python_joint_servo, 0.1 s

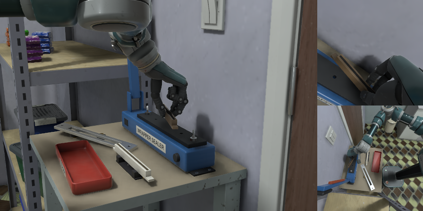R joints 92 37 -105 98 -128 66 -100, 620 -89 99, 0 0 -100, 99 -11 0, 5, tips 19 37 123, 20 60 125, 1 54 123, -10 43 56, -22 42 51. Torso joints 716. Base. Camera 117 -815 350, 53 81 -26, 84 -55 -1
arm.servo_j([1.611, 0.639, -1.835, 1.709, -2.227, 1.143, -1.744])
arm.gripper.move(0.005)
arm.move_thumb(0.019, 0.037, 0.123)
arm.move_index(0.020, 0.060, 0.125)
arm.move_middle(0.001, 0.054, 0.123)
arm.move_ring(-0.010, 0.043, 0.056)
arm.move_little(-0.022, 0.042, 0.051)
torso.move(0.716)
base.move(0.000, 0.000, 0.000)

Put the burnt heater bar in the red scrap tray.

arm.gripper.move(0.000)
arm.move_thumb(0.017, 0.076, 0.100)
arm.move_index(0.020, 0.036, 0.114)
arm.move_middle(0.005, 0.040, 0.115)
